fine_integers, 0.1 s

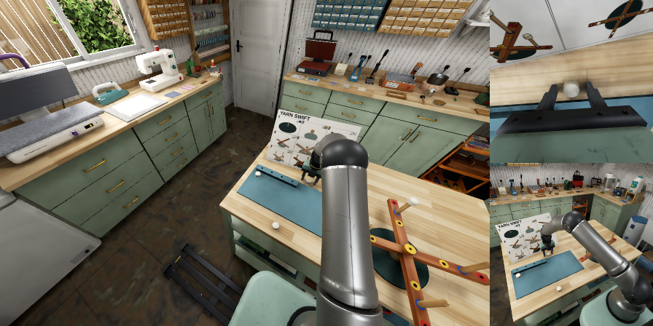R 643 157 15, 0 0 -100, -3 -100 0, 55. Base. Camera 2 190 727, 59 34 -73, 50 -87 0
64265,15709,1498,31396,-459,30,5523,0,0,0

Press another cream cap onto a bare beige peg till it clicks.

64265,15708,1498,31402,-453,32,1523,-1,-15,0
